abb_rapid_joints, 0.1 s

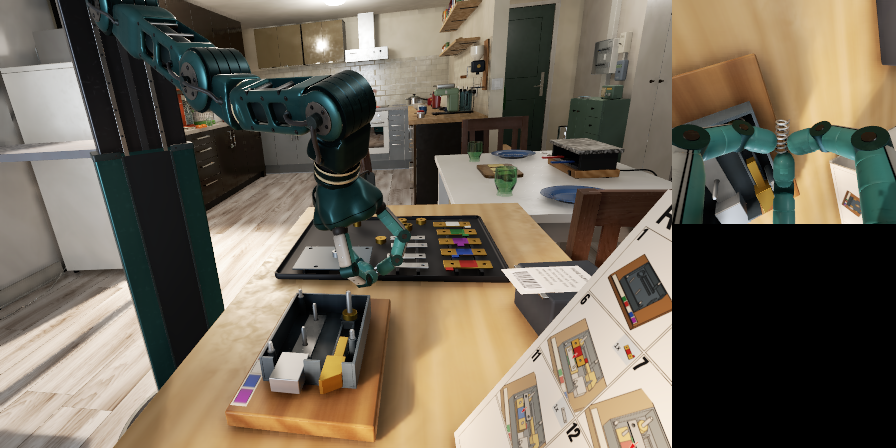R joints -11 57 31 17 -110 9, 624 160 902, 25 22 -94, 97 -3 25, 11, tips 0 -16 137, 11 6 137, -11 7 136. Torso joints 706. Base. Camera 1003 -149 1154, -79 52 -33, 57 82 -7
MoveAbsJ [-10.9,56.8,30.7,16.6,-110.5,9.5], vmax, fine, tool0;
g_MoveTo 11.4;
Set_thumb [0.0,-16.1,136.9];
Set_index [11.0,6.3,136.9];
Set_middle [-11.5,6.6,136.3];
Set_torso [706.5];
Set_base [0.0,0.0,0.0];

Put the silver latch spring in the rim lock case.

MoveAbsJ [-6.1,52.6,35.7,11.7,-109.8,-6.4], vmax, fine, tool0;
g_MoveTo 0.0;
Set_thumb [0.0,-13.1,134.9];
Set_index [8.0,3.3,133.9];
Set_middle [-11.4,5.6,136.1];
